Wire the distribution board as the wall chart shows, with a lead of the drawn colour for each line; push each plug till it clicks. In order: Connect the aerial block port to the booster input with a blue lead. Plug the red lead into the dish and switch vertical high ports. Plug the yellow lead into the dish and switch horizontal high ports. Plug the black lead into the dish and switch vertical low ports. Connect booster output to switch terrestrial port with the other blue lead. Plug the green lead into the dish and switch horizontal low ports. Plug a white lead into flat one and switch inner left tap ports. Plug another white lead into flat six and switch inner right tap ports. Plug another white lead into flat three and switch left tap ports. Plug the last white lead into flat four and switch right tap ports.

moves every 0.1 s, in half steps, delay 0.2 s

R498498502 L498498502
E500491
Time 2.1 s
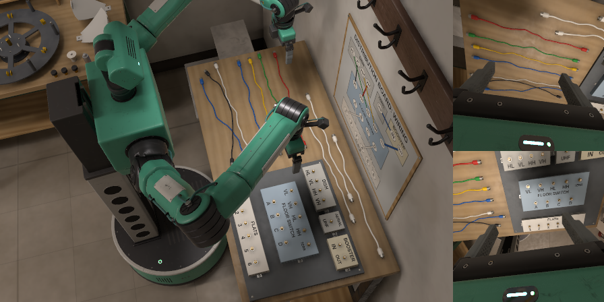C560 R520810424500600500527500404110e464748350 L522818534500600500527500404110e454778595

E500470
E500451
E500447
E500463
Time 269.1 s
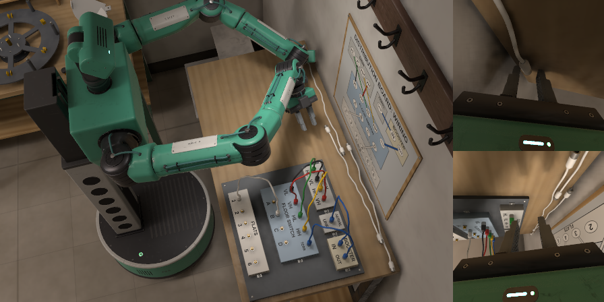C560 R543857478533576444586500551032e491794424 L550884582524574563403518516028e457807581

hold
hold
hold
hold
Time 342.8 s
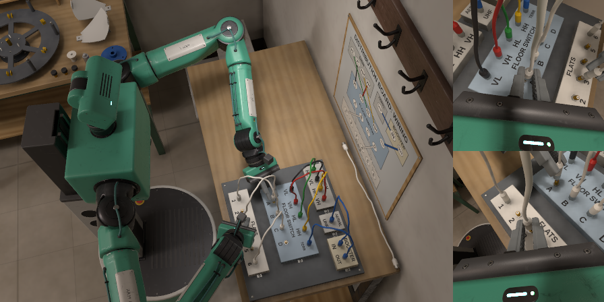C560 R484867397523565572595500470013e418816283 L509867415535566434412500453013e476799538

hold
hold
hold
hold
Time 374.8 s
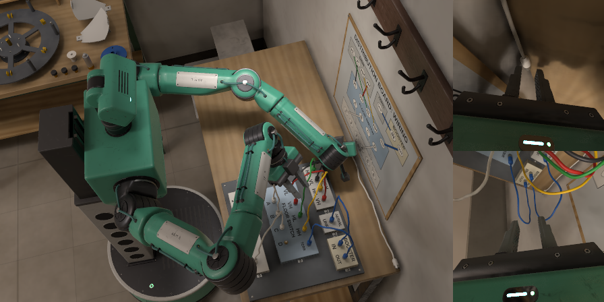C560 R528812395552575460561500580032e478762327 L577881473534572561406532513023e488812494

hold
hold
hold
hold
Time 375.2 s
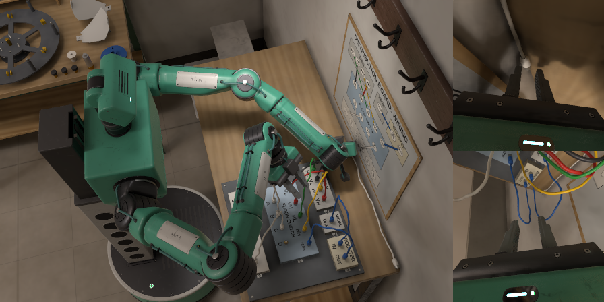C560 R528812395552575460561500580032e478762327 L577881473534572561406532513023e488812494

hold
hold
hold
hold
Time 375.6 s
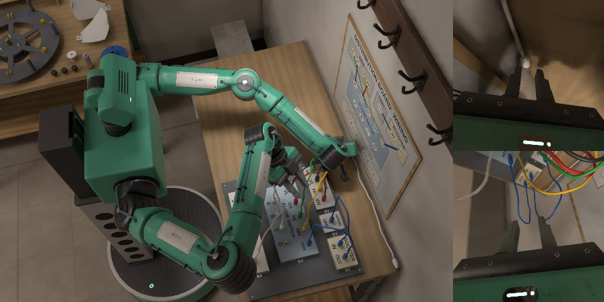C560 R528812395552575460561500580032e478762327 L577881473534572561406532513023e488812494

hold
hold
hold
hold
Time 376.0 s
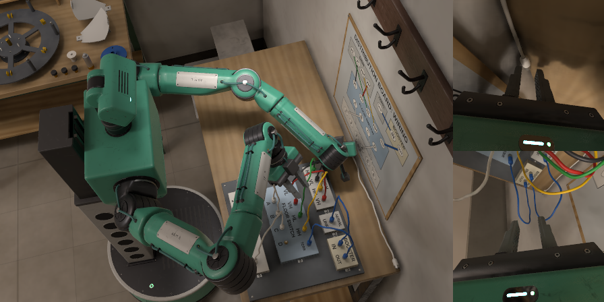C560 R528812395552575460561500580032e478762327 L577881473534572561406532513023e488812494

hold
hold
hold
hold
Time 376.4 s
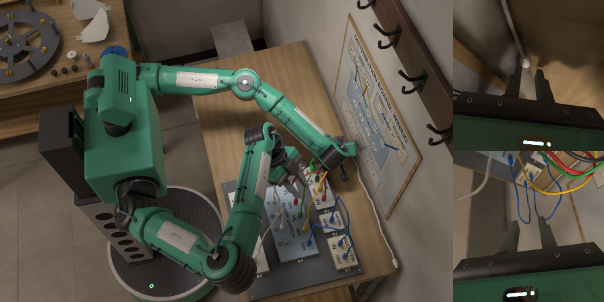C560 R528812395552575460561500580032e478762327 L577881473534572561406532513023e488812494

hold
hold
hold
hold
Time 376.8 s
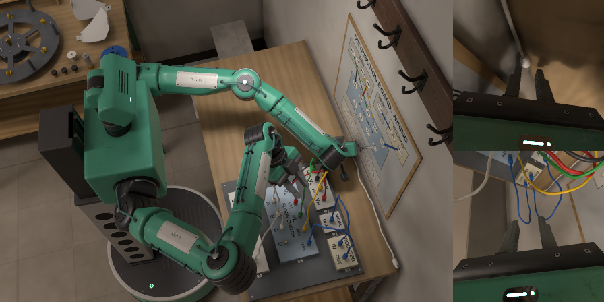C560 R528812395552575460561500580032e478762327 L577881473534572561406532513023e488812494

hold
hold
hold
hold
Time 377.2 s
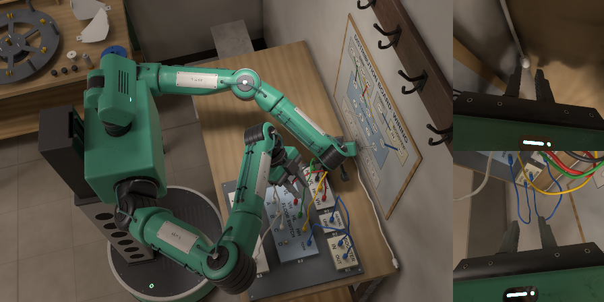C560 R528812395552575460561500580032e478762327 L577881473534572561406532513023e488812494

hold
hold
hold
hold
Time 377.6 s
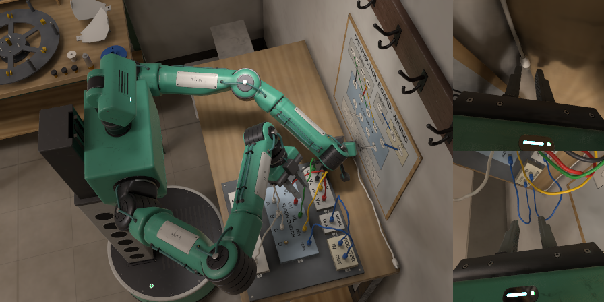C560 R528812395552575460561500580032e478762327 L577881473534572561406532513023e488812494

hold
hold
hold
hold
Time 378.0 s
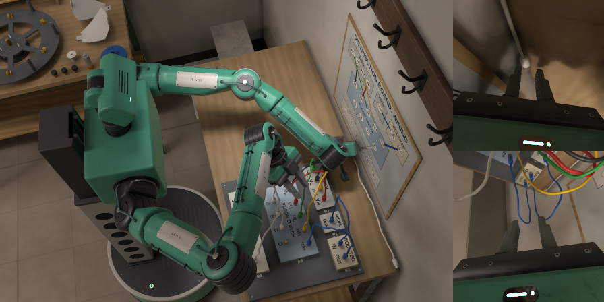C560 R528812395552575460561500580032e478762327 L577881473534572561406532513023e488812494

hold
hold
hold
hold
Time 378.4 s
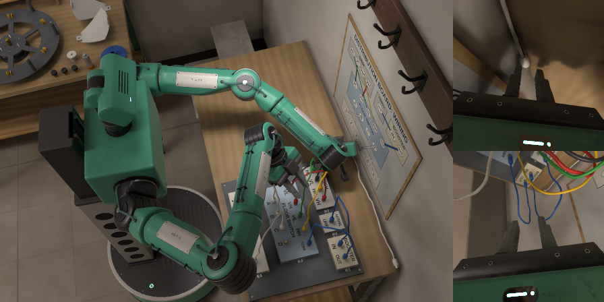C560 R528812395552575460561500580032e478762327 L577881473534572561406532513023e488812494

hold
hold
hold
hold
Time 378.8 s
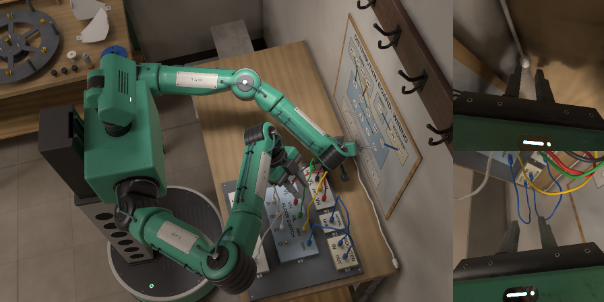C560 R528812395552575460561500580032e478762327 L577881473534572561406532513023e488812494

hold
hold
hold
hold
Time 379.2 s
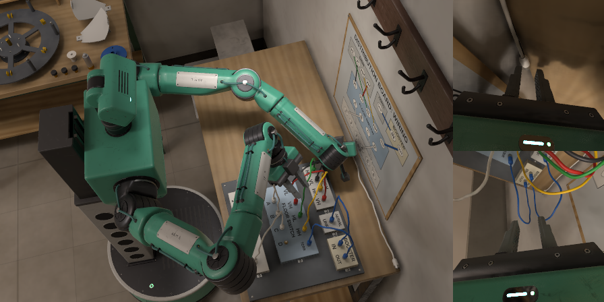C560 R528812395552575460561500580032e478762327 L577881473534572561406532513023e488812494

hold
hold
hold
hold
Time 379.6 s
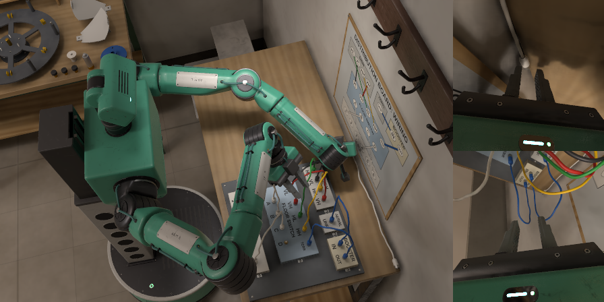C560 R528812395552575460561500580032e478762327 L577881473534572561406532513023e488812494

hold
hold
hold
hold
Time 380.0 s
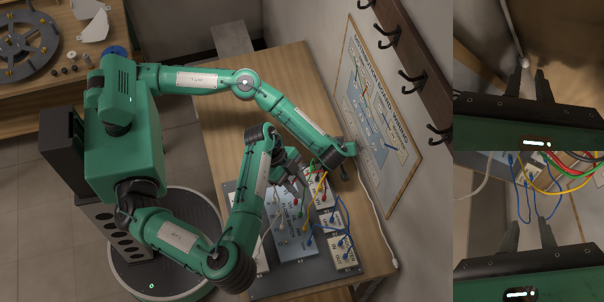C560 R528812395552575460561500580032e478762327 L577881473534572561406532513023e488812494

hold
hold
hold
hold
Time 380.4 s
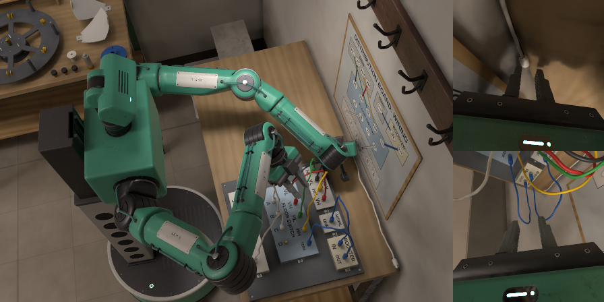C560 R528812395552575460561500580032e478762327 L577881473534572561406532513023e488812494

hold
hold
hold
hold
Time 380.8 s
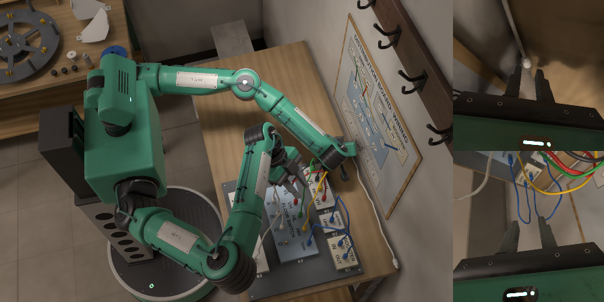C560 R528812395552575460561500580032e478762327 L577881473534572561406532513023e488812494

hold
L498498502
L502500502500498498500
L506502503
L506504505500500496500
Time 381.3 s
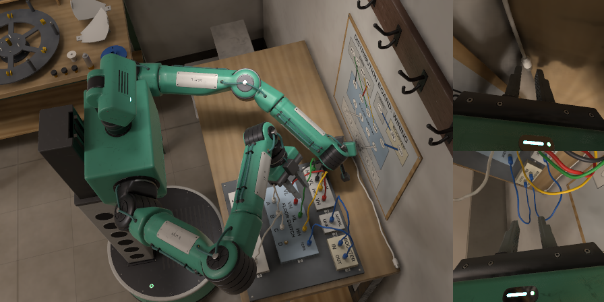C560 R528812395552575460561500580032e478762327 L577881473534572561406533513023e488812493

L496498502500500500500
L496496504
hold
hold
